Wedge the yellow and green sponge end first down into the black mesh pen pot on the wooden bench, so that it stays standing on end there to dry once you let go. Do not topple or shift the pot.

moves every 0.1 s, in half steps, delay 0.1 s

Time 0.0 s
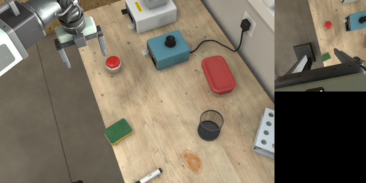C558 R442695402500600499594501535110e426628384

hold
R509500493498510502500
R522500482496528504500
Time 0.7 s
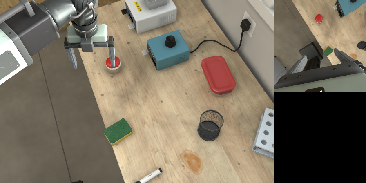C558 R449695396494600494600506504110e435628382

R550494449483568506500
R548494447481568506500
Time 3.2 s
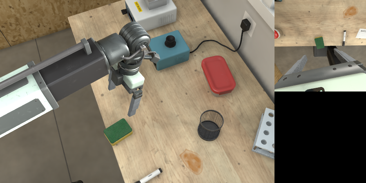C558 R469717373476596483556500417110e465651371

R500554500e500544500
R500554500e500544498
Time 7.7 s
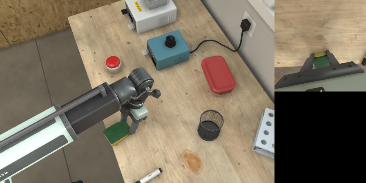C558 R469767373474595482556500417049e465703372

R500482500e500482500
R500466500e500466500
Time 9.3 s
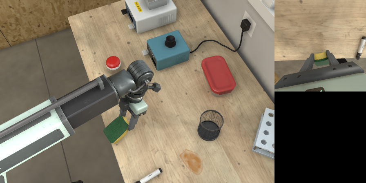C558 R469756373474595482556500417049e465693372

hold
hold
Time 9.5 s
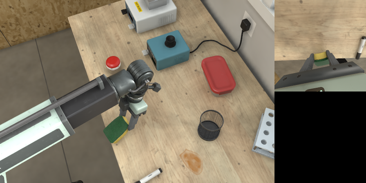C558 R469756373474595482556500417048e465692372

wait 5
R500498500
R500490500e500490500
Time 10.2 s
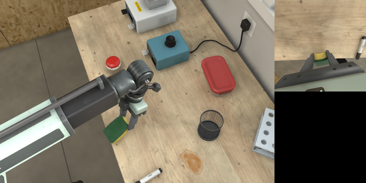C558 R469756373474595482556500417047e465692372

R500476500e500476500
R500458500e502464502
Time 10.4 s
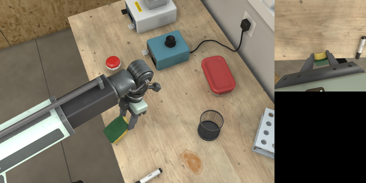C558 R469756373474595482556500417047e465692372

R500446500e506456505
R500442500e508454505
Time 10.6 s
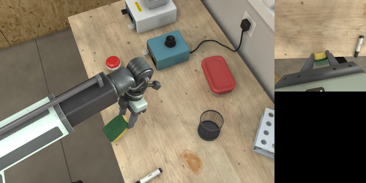C558 R469753373474595482556500417047e466688372

R500444500e504456502
R500446500e502456502
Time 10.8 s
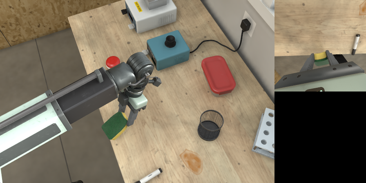C558 R469747373474595482556500417047e466683372

R500450500e498456500
R500460500e494458495
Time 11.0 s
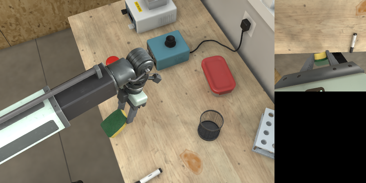C558 R469741373473595482556500417047e466678372

R500478500
hold
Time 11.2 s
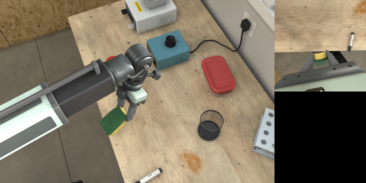C558 R469737373474595482556500417047e466673372

hold
hold
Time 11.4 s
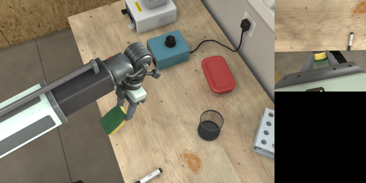C558 R469736373475595483556500417047e465672372

hold
R530508499502504484500
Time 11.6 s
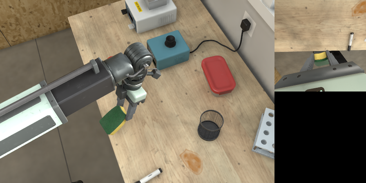C558 R469736373474595482556500417047e465672372

R564516499504510466500
R593516496507514453500
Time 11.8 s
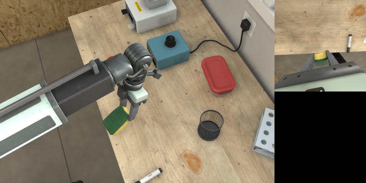C558 R474737373482597484554496416047e465672371

R611506494511514441500
R616490493513514435500
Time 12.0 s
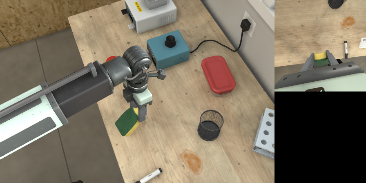C558 R485739373499599487548489413047e464672369

R616472493514514433500
R615454495516512433500
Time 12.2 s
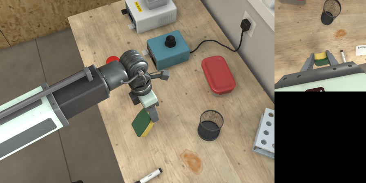C558 R497737372522597491540483410047e462672366

R613440497520510434500
R613428499523512438500
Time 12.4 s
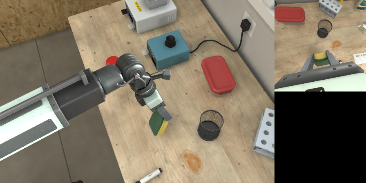C558 R509733371543590495532480407047e459672363

R613424499526514445500
R617440497527516461500
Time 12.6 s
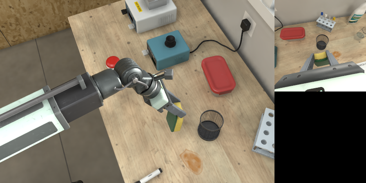C558 R518727371557582499525481405047e458672360

R616460493527520477500
R598482491521520490500
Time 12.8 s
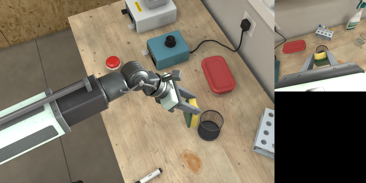C558 R530721371568573503517487402047e462672357

R570498490514516500500
R535500496508508501500
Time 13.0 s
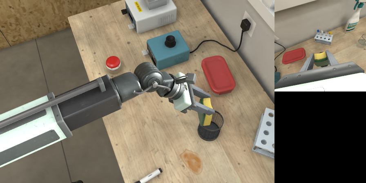C558 R541719370571570503509495401047e471672357

hold
R500498500
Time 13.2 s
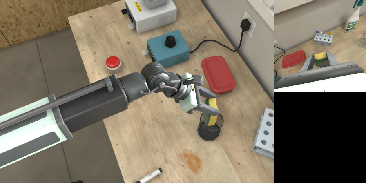C558 R546720369571571503506499400047e476672357

hold
hold
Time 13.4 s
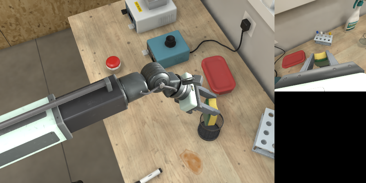C558 R546719369571571503506499400047e476672357

hold
R514498498
R527498497500502498500
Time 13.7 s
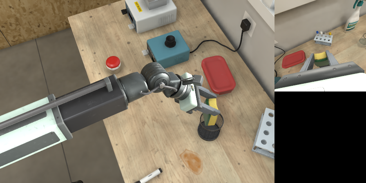C558 R546719369571570503506499400047e476672357

R520500498
hold
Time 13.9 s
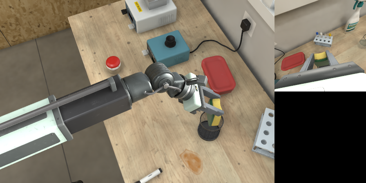C558 R549719369571570503505499400047e478672357

hold
R500500500
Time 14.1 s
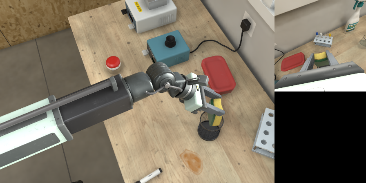C558 R549719369571570502505499400047e479672357

hold
R500508500e500510500
R500524500e500524500
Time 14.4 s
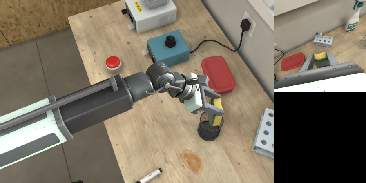C558 R550719369571570502505499400047e479672357

R500540500e502538502
R500552500e504544502
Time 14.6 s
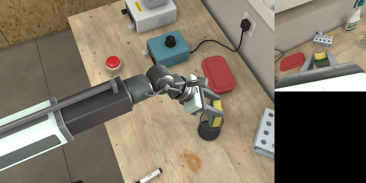C558 R550723369571570502505499400047e479675357

R500560500e508546501
R500554500e506544501
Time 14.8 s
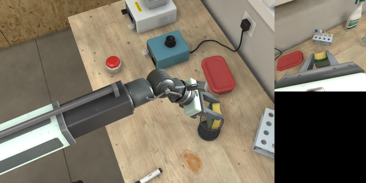C558 R549727369571570502505499400047e479680357

R500552500e502544500
R498550500e500544502
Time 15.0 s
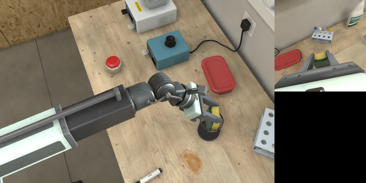C558 R550734368570571502505499400047e480685357

R500544500e498544502
R500532500e494538501
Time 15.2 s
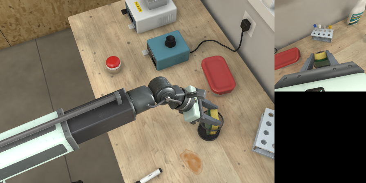C558 R549739368570571502505499400047e480690357

Re496518502
hold
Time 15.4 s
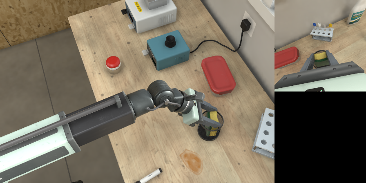C558 R550741368571570502505499400047e479694357

hold
hold
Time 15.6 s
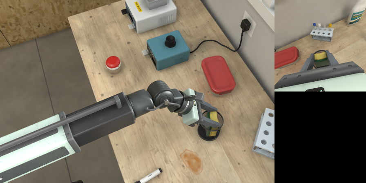C558 R549741368572570502505499400047e479695357

R500500500500500500538
hold
hold
